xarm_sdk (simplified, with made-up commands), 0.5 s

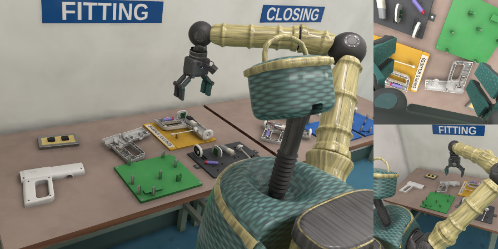R 650 -176 284, 0 0 -100, -5 100 0, 112. Camera -377 594 791, 72 -54 -44, -54 -83 12
arm.set_servo_cartesian([649.9, -176.2, 284.5, 179.9, 0.0, -176.9])
arm.set_gripper_position(849)

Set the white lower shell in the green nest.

arm.set_servo_cartesian([715.6, -140.0, 226.8, 180.9, 0.1, -144.5])
